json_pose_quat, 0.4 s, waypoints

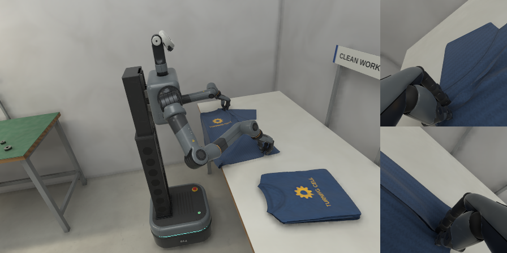R 563 -220 820, 0 1 -100, 99 12 0, 0, tips 17 37 125, 24 52 125, 6 53 126, -13 48 121. L 489 367 819, 1 0 -100, -99 -14 -1, 0, tips 16 -36 125, 24 -52 125, 6 -52 126, -13 -48 121. Base. Camera 94 -1243 1655, 5 86 -51, 99 -12 -11
{"right": {"position": [0.563, -0.220, 0.820], "rotation": [0.003, -0.664, -0.748, -0.004], "gripper": 0.000, "thumb": [0.017, 0.037, 0.125], "index": [0.024, 0.052, 0.125], "middle": [0.006, 0.053, 0.126], "ring": [-0.013, 0.048, 0.121]}, "left": {"position": [0.489, 0.367, 0.819], "rotation": [0.004, -0.754, 0.657, -0.002], "gripper": 0.000, "thumb": [0.016, -0.036, 0.125], "index": [0.024, -0.052, 0.125], "middle": [0.006, -0.052, 0.126], "ring": [-0.013, -0.048, 0.121]}, "base": [0.000, 0.000, 0.000]}

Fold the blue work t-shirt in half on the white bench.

{"right": {"position": [0.563, -0.220, 0.822], "thumb": [0.019, 0.060, 0.116], "index": [0.023, 0.038, 0.119], "middle": [0.006, 0.046, 0.122]}, "left": {"position": [0.488, 0.367, 0.823], "rotation": [0.005, -0.751, 0.660, -0.002], "thumb": [0.019, -0.061, 0.116], "index": [0.023, -0.038, 0.120], "middle": [0.006, -0.043, 0.121], "ring": [-0.012, -0.047, 0.121]}}
